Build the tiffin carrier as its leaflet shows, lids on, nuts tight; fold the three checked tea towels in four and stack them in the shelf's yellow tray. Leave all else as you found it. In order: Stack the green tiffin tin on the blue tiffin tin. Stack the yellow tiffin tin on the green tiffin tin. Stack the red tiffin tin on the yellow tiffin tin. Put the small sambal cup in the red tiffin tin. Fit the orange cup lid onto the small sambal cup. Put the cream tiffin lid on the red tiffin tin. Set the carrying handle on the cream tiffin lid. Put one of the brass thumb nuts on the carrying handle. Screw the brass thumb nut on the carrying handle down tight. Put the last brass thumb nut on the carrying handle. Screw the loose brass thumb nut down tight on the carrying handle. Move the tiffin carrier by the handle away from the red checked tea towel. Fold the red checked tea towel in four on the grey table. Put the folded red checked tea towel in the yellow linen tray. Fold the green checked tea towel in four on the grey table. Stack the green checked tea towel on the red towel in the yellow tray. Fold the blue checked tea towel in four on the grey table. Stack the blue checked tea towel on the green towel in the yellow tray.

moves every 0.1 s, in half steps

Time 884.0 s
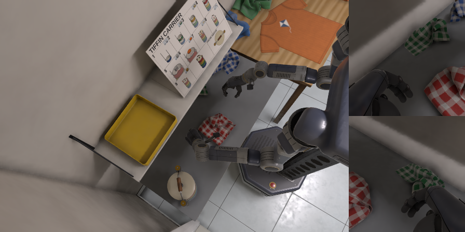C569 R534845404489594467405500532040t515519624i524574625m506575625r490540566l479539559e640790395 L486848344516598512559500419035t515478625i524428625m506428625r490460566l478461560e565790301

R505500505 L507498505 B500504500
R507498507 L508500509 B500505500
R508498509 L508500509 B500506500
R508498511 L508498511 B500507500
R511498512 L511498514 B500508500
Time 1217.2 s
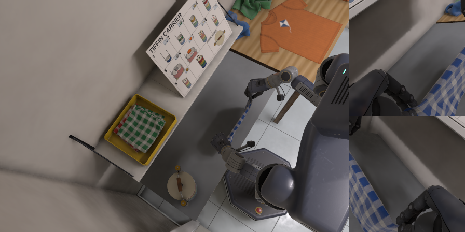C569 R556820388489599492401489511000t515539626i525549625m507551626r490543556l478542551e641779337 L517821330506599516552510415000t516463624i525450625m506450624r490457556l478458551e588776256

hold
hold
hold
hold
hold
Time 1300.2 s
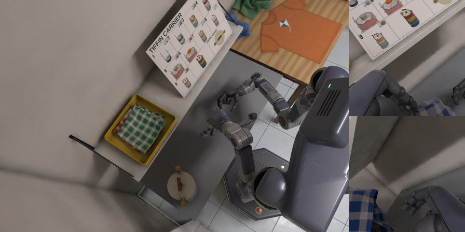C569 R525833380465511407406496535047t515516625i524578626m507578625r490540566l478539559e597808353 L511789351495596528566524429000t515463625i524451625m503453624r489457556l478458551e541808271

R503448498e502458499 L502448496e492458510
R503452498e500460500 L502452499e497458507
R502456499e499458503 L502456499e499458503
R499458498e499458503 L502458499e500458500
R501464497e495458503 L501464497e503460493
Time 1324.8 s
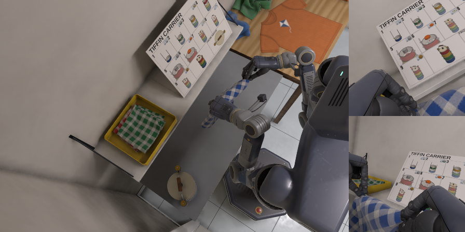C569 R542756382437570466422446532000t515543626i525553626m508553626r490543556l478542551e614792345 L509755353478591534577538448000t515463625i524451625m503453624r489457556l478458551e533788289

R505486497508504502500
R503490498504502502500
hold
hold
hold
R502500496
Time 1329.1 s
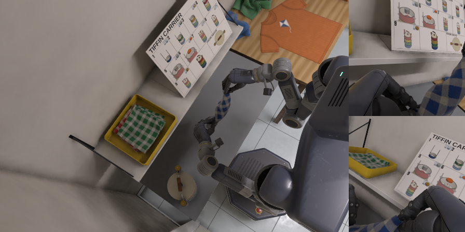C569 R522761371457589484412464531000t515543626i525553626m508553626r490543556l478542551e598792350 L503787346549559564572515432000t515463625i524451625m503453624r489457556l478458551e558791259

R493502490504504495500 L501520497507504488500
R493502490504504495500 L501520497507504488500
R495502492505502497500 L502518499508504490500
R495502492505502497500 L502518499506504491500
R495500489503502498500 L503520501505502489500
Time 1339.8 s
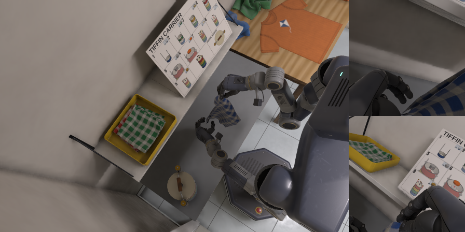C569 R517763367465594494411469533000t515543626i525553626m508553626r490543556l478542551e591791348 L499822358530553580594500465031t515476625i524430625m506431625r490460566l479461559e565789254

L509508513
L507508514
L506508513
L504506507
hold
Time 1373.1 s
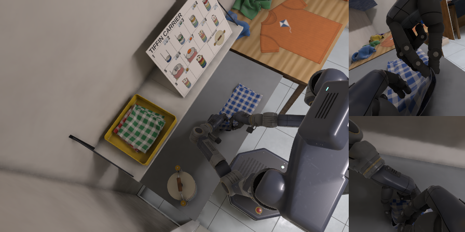C569 R532848357464590475435495576000t516539625i524550625m506550625r490543556l478542551e646799339 L520864366536593508449527418050t515485625i524420625m506420625r490460566l479461559e524808279

L492500505502498503500t500494500i500503500m500503500r500500499l500500499
L492500503503498505500t500498500i500503500m500503500r500500501l500500501
L492500503t500497500i500502500m500502500l499500500
L492500503502498503500t500491498i500505499m500505499r500500499l500500499
L492500503503498505500t500496500i500505500m500505500r499500500l501500500
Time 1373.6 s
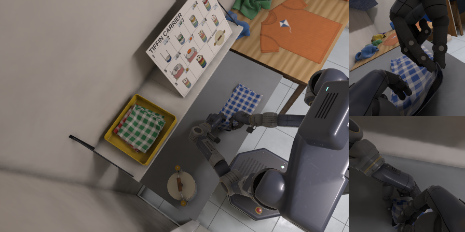C569 R532848357464590475435495576000t516539625i524550625m506550625r490543556l478542551e646799339 L517865368532594511449527418039t515478624i524424625m506424625r490460565l478461559e524808279

L491500501r500500501l501500500
L489500502502500503500i500500501m500500501r500500501
L489500502502498506500t500493499i500503500m500503500r500500499l500500499
L492500503502498506500t500497500i500505500m500505500r500500499l500500501
L492500503t500496499i500503499m500503499l501500500
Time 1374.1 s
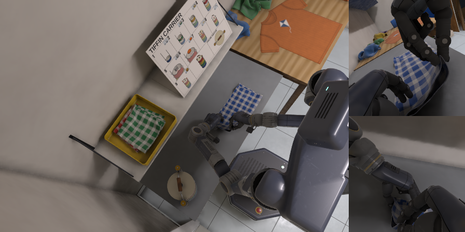C569 R532848357464590475435495576000t516539625i524550625m506550625r490543556l478542551e646799339 L514865369528595513449526418029t515474624i524430625m506430625r490460565l479461559e523808279

L492500503502500503500t500501500i500503500m500503500r500500501l500500501
Lt500496500i500502500m500502500r500500501l500500499
Lt501490498i499505499m500505499r500500498l500500498
Lt500499500i500501500m500501500r500499500l501500500
Lt500504500r500500501l500500501
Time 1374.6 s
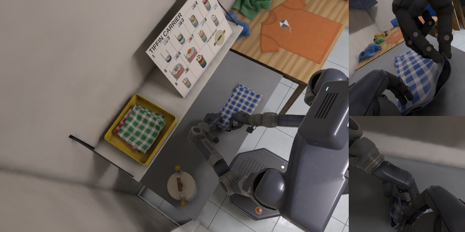C569 R532848357464590475435495576000t516539625i524550625m506550625r490543556l478542551e646799339 L513865369527595513448526418021t516469623i523433625m506433625r490460565l479461559e523808280

Lm500498501r500500501
Lt500504501
Li500499500
hold
Lt500499500i500501500m500501500
L499498498t500495500i500504500m500505500
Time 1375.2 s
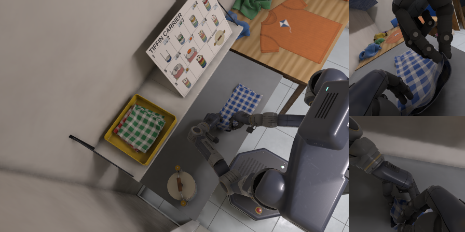C569 R532848357464590475435495576000t516539625i524550625m506550625r490543556l478542551e646799339 L513865369527595513448526418027t515474624i524432625m506432625r490460566l478461560e523808280

L497500499
L496500498t500495500i500505500m500505500
L498500497t500496500i500505500m500505500
L498500497t500496500i500505500m500505500
L499502498t499496500i500505500m500505500
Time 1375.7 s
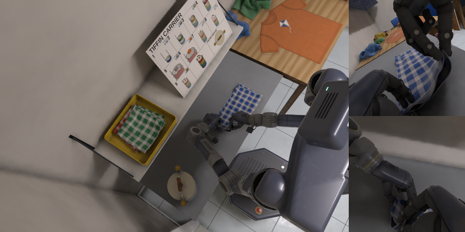C569 R532848357464590475435495576000t516539625i524550625m506550625r490543556l478542551e646799339 L512866369527595513448526418012t516467624i524440625m506441625r490460566l478461560e522807280

L497502499t499496500i500505500m500505500
L496500498t500496500i500505500m500505500
Lt500495500i500505500m500505500
Lt500495500i500505500m500506500
L502500499t500495500i500506500m500506500
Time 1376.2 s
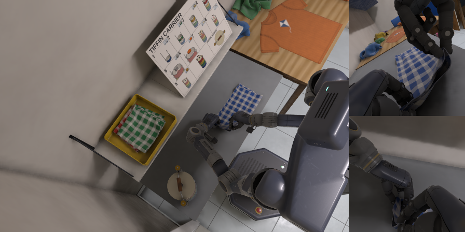C569 R532848357464590475435495576000t516539625i524550625m506550625r490543556l478542551e646799339 L512866369527595513448526418001t515462625i524446626m507447626r490460566l478461560e522807280

Lt500494500i500506499m500507499
Lt500493499m500504498
Lt501487496i498507498m499507496r500500499l501500499
Lt501479492i497510496m498511494r500500497l501500497
Lt502474490i496513495m498514493
Li496512495r500500497l501500497
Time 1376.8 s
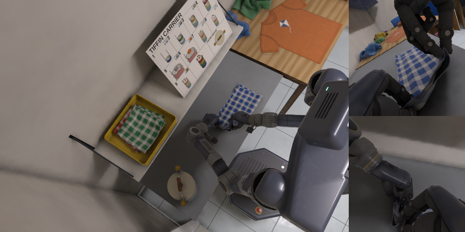C569 R532848357464590475435495576000t516539625i524550625m506550626r490543556l478542551e646799339 L512866369527595513448526418000t515462626i525450626m507448627r490460564l479461557e522807280

Lr500500497l501500497
hold
Lr500500497l500500498
L502498499t502474490r500500497l500500498
R503498501 L501492497500496500500e498502489
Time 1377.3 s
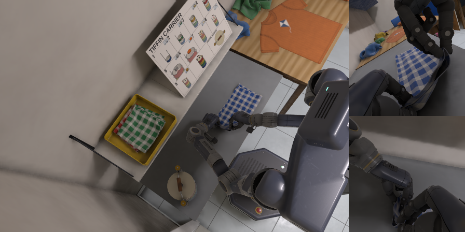C569 R532848357464590475435495576000t516539625i524550625m506550625r490543556l478542551e646799339 L512866369527595513449526418000t516462626i525450626m509448627r490460559l479461553e522807280

R506498501 L501484497500494500500r500499498l500499498
R510496501 L499478496498492501500
R513494501 L499474496497490499500r499499498
R513494501 L501472494497488499500r499499499l500499499
R511496502 L501472494498488501500
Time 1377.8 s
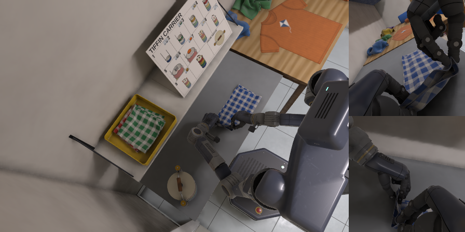C569 R535847358464590475435495576000t516539625i524550625m506550625r490543556l478542551e648798339 L511859368525596514457524413000t516462626i525450626m509448627r490459557l479459551e524809276

R511496502 L499472496498490501500r500498499l500499499
R511494502 L499474496497490499500
R511494502 L499472496497490499500
R511494502 L498472494496490501500
R511492502 L500472493496488501500
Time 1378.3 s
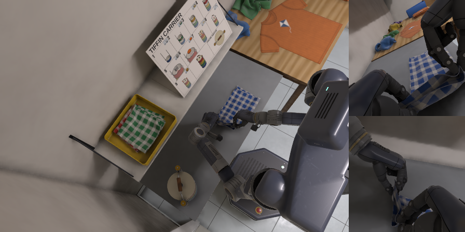C569 R538845359464590475435495576000t516539625i524550625m506550626r490543556l478542551e651796339 L511852367524596514465522409000t516462626i525450626m509448627r490457556l478459551e528810273

R511490502500498500500 L502472492498486501500
R511486505500496500500 L503472491498486501500
R509482506500496500500 L505472489497486499500
R507480507500496500500 L506472487497486499500
R507478507501494502500 L506472487496486501500
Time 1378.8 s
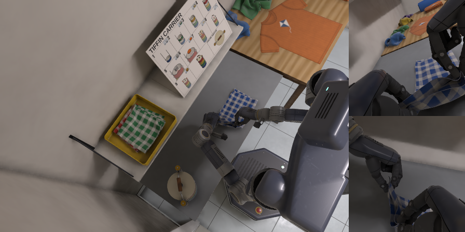C569 R540841361465590473432495573000t516540625i524550625m506550626r490543556l478542551e653794341 L511845364522597515478519404000t516462626i525450626m509448627r490457556l478459551e534812270

R509478506501494502500 L506472487496486501500
R509478506500494500500 L506472487497484499500
R507480507502496499500 L506472487498484501500
R507478507503496501500 L507472486497486502500
R509478506501494502500 L507472486496486501500
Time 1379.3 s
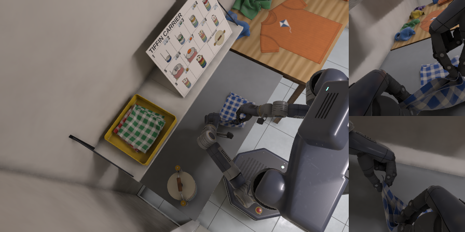C569 R541835363465590473428493570000t516540625i524551625m507550626r490543556l478542551e656793345 L513837361519597514492516402000t516462626i525449626m509448627r490457556l478459551e539812267

R507478507500494500500 L506472487497484499500
R506478506500494500500 L506472487498484501500
R504474507501494502500 L506472487497484499500
R503474505501492502500 L507470486497484499500
R501472504501490502500 L508470487500484500500
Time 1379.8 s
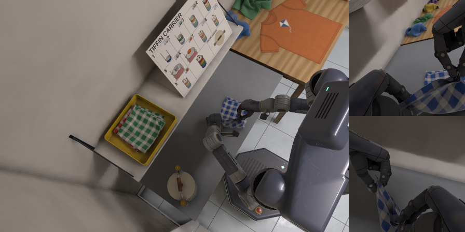C569 R542829365466589470424493564000t516540625i524551625m507550626r490543556l478542551e657792350 L514829357516597515508514401000t516462626i525449626m509448627r490457556l478459551e544813265

R501472504501490502500e500500529 L508468487500484500500
R499472506501492502500 L508468487500482500500
R499472506499492503500 L507470488500482500500
R499470506499490503500 L506470487500484500500
R501470504500490500500 L507470486500484500500
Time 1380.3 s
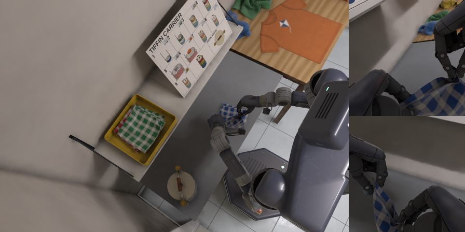C569 R542821367468589467418491557000t516540625i524551625m507550626r490543556l478542551e657792356 L516821354514597518524514404000t516462626i525450626m509448627r490457556l478459551e548813263

R499470506501492502500 L508470487500482500500
R499472506501492502500 L508468487500482500500
R499472506501492502500 L508470487500484500500
R497474507501492502500 L507472488500484500500
R496478505501492502500 L503476491500484500500
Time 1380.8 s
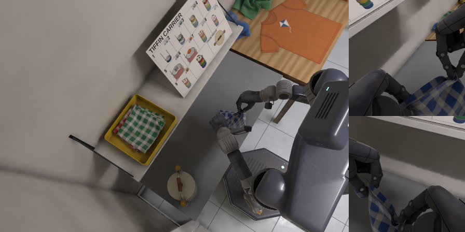C569 R541813369469589466414490551000t516540625i524551625m507550626r490543556l478542551e654795360 L517813352511597520540515409000t516462626i525450626m509448627r490457556l478459551e549813261

R493482504499492503500 L500480493500484500500
R490484507499494503500e484510513 L500482493501486502500
R491486508502494503500e484510513 L499484496501486502500
R492486505502494503500e484512508 L499486496501486502500
R492486505501496504500 L499486496501486502500
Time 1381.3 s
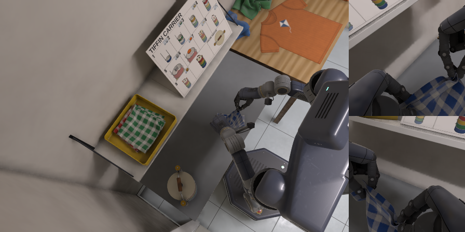C569 R539809371469588464412487545000t516540625i524551625m507550626r490543556l478542551e649798362 L517809351506597522552516416000t516462626i525450626m509448627r490457556l478459551e549813261

R490486507501496504500 L499484496501486502500
R490486507501494502500 L499484496501486502500
R490486507501494502500 L499486496501486502500
R490486507502494503500 L498486497501486502500
R492486505502496503500 L499486496501488502500
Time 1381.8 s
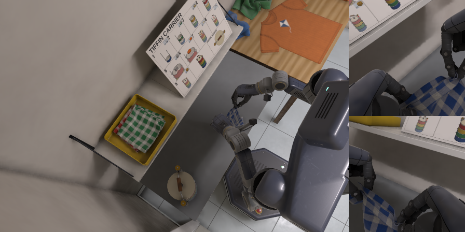C569 R535806373468587463410484540000t516540625i524551625m507550626r490543556l478542551e642802363 L516805350502597524562518424000t516462626i525450626m509448627r490457556l478459551e547813262

R493488504499496503500 L501490497500490500500
R497492502 L501492497498492501500
R498496501501498502500
hold
hold
hold
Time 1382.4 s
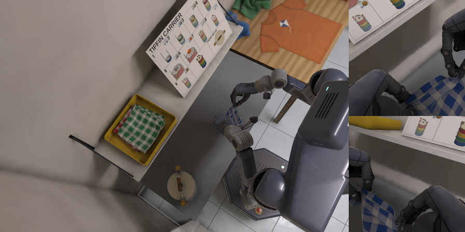C569 R534804374467587463409483539000t516540625i524551625m507550626r490543556l478542551e639804363 L516804350500597523566517427000t516462626i525450626m509448627r490457556l478459551e545813264

hold
hold
L499500496
hold
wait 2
R503498498 L501496497
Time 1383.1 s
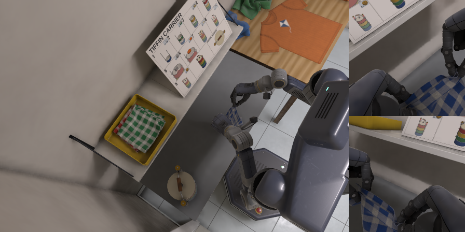C569 R534804374467587463409483539000t516540625i524551625m507550626r490543556l478542551e639804363 L516804350500597523566517427000t516462626i525450626m509448627r490457556l478459551e545813263

R503490498e501490502 L501490497e502490499
R502476499e499476503 L501476497e503476498
R501462497e499464503 L502462496e503464498
R501452497e494462502 L502452496e494458502
R502448499e489464498 L501448497e487458506
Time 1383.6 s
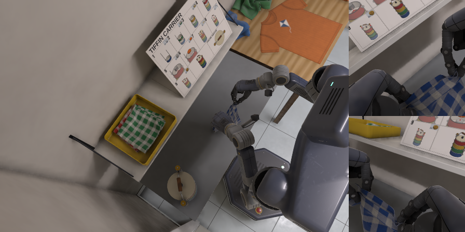C569 R534795374467587463409483539000t516540625i524551625m507550626r490543556l478542551e639797364 L516795350500597523566517427000t516462626i525449626m509448627r490457556l478459551e544806264

R502450499e492464498 L499450498e490458507
R502456499e498460501 L502456499e498460501
R502460496e501458502 L501460497e503460498
R503460498e500460500 L502458496e502460499
R503460498e500460500 L502458496e502460499
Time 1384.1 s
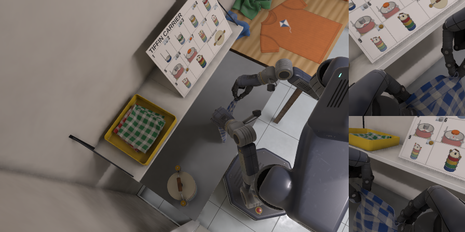C569 R534783374467587463409483539000t516540625i524551625m507551626r490543556l478542551e638786363 L516783350500597523566517427000t516462626i525449626m509448627r490457556l478459551e543795265

R502462499e501458502 L501460497e503460498
R502460499e501458502 L501460497e502460496
R502462499e503458501 L501462497e504460495
R501470497e511454502 L501470497e512460490
R503484498e511468502 L503484498e512474490
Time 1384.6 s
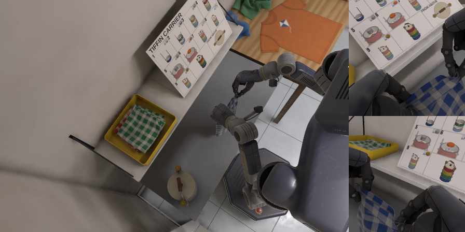C569 R534774374467587463409483539000t516540625i524551625m507550626r490543556l478542551e639775364 L516774350500597523566517427000t516462626i525449626m509448627r490457556l478459551e544783264

R503494498e504488499
L501498497
hold
hold
hold
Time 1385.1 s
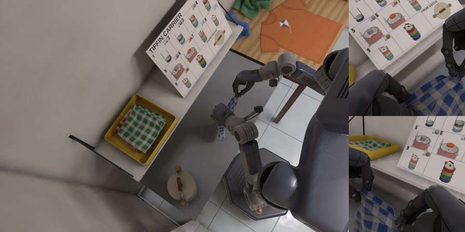C569 R534774374467587463409483539000t516540625i524551625m507550626r490543556l478542551e640773363 L516774350500597523566517427000t516462626i525449626m509448627r490457556l478459551e545782263

hold
hold
hold
hold
hold
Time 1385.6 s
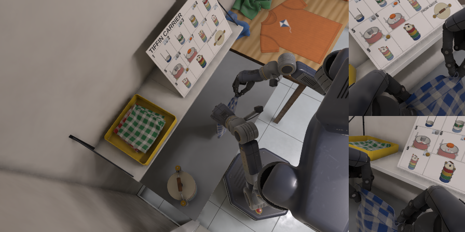C569 R534774374467587463409483539000t516540625i524551625m507550626r490543556l478542551e640773363 L516774350500597523566517427000t516462626i525449626m509448627r490457556l478459551e545782263

hold
hold
hold
hold
hold
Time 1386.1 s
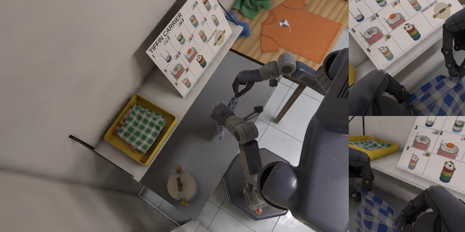C569 R534774374467587463409483539000t516540625i524551625m507550626r490543556l478542551e639773363 L516774350500597523566517427000t516462626i525449626m509448627r490457556l478459551e545782263

hold
hold
hold
R499496498 L498496497
R493494497 L493492497501498502500
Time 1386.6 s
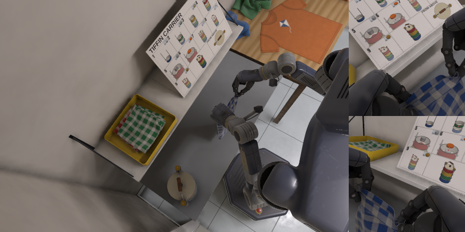C569 R534773374467587463410482539000t516540625i524551625m507550626r490543556l478542551e639773363 L515773350500597523566518427000t516462626i525449626m509448627r490457556l478459551e545782263

R489490498501500502500 L489488498
R484488498502500503500 L484486498504498502500
R480484499502500503500 L479484497502496503500
R476482499502498503500 L476482497502494503500
R471478500503498505500 L473478496503494505500
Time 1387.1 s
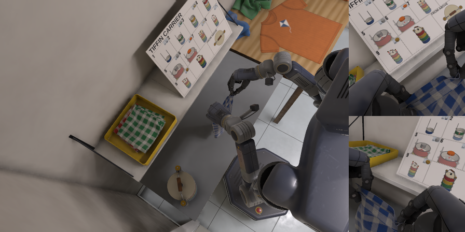C569 R529770374465586463410480538000t516540625i524551625m507550626r490543556l478542551e629778361 L510770350497597525568520429000t516462626i525450626m509448627r490457556l478459551e541782266

R468474499504500507500 L470476498504496507500
R468474499502500506500 L467474498504494507500
R467476498502500506500e362510397 L467474498503494505500
R466476496503500505500e368492405 L466474496503494505500
R466472499503500505500 L468474495503494505500
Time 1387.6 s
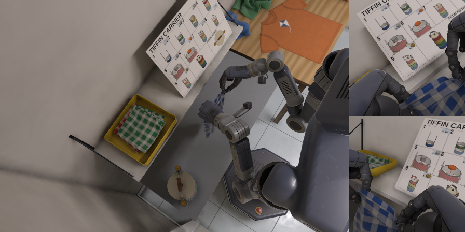C569 R518763374460585465411473537000t516540625i524551625m507550626r490543556l478542551e599781342 L500762350490595528570527434000t516462626i525450626m509448627r490457556l478459551e535781270

R467472498504498507500 L468474495504496507500
R469472496504498507500 L471472495504496507500
R471470493503500508500 L473470492504496507500
R471468488503500508500 L472470487504496507500
R472468483504500507500 L472468480504498507500
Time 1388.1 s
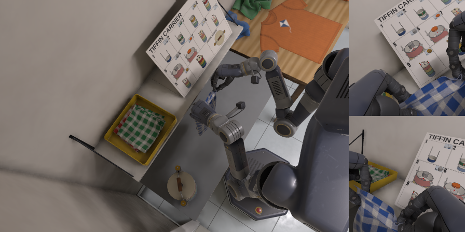C569 R508755373455583467413467535000t516540625i524551625m507550626r490543556l478542551e583777336 L491755348483593531571534438000t516462626i525450626m509448627r490457556l478459551e530780273

R472468480504500507500 L473468477504500507500
R473468477503500508500 L473468477506500506500
R476466478503500508500 L473466477506500506500
R476466478503500508500 L473466477504500507500
R474466479503500508500e475484480 L475466476504498507500
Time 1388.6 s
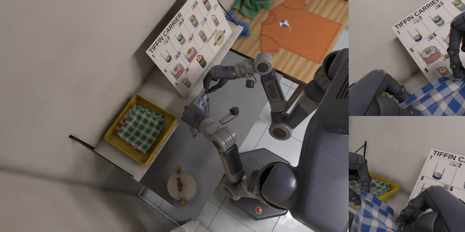C569 R500746367450581470415460534000t516540625i524551625m507550626r490543556l478542551e576773333 L482746343478591536569540440000t516462626i525450626m509448627r490457556l478459551e525779274

R476466478503500508500e477482479 L475466476506500506500
R475466476503500508500 L475466476506500506500
R475466476503500508500 L475466476504500507500
R476466478503500508500 L475466476504500507500
R478466478503500508500 L477466477506500506500
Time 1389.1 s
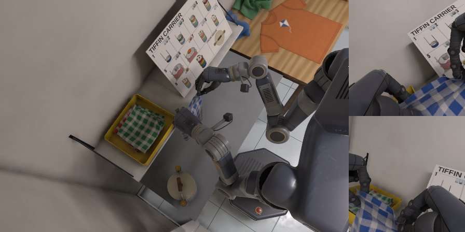C569 R492737361444578472418454533000t516540625i524550625m507550626r490543556l478542551e571769328 L474737336473587540566547442000t516462626i525450626m509448627r490457556l478459551e518776274

R480466477504502509500 L479466475506500506500
R482464476504500509500 L482464476505500508500
R485460477504500509500 L482462476505500508500
R486460478505500511500 L484460475507500507500
R485462477503500512500 L486460476508500509500
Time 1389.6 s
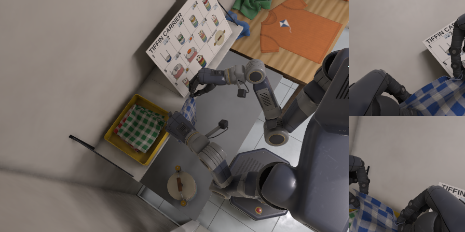C569 R486727355437574475423445531000t516540625i524550625m507550626r490543556l478542551e567765325 L468726330467583546563555445000t516462626i525450626m509448627r490457556l478459551e512773274

R486462476503500512500e491486482 L486460476508500509500
R488464479504500509500e491484482 L487464477507500507500
R494476487e492490491 L493478486503500505500
hold
R506500501501500502500
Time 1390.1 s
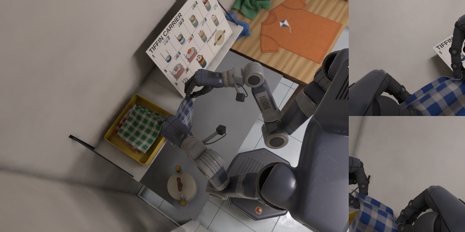C569 R483721351434571476426440530000t516540625i524550625m507550626r490543556l478542551e565763322 L465721326463579549560560447000t516462626i525450626m509448627r490457556l478459551e507771273

hold
hold
R504498502
hold
L504498499
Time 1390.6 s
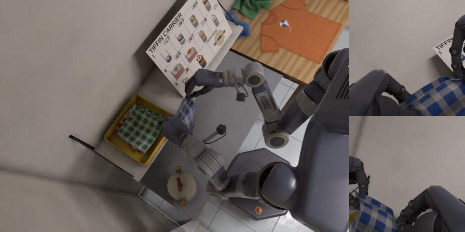C569 R483721351433571477426440530000t516540625i524550625m507550626r490543556l478542551e566763322 L465721326463579549560560447000t516462626i525450626m509448627r490457556l478459551e508771273

L506496501
hold
hold
hold
hold
